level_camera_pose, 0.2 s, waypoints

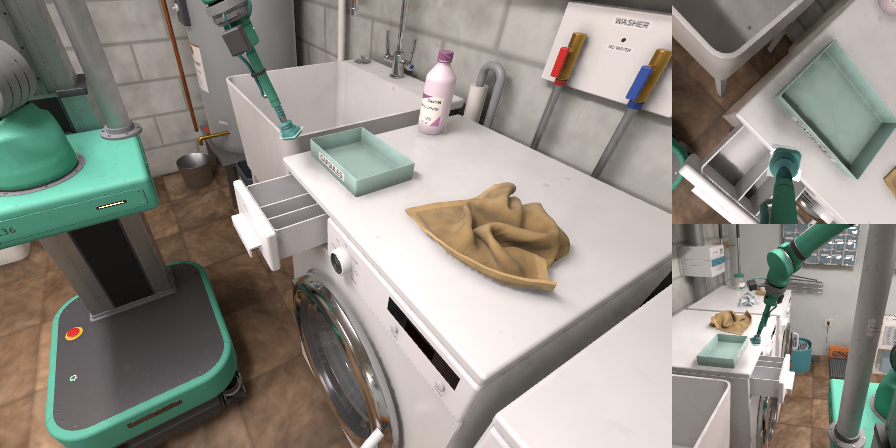R -89 291 648, 35 94 3, 93 -35 -9, 0. Camera 1237, 1 63 78, 100 -1 0
R478573412535594503593465491000

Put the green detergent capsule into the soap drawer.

R465590407527596502596473490000
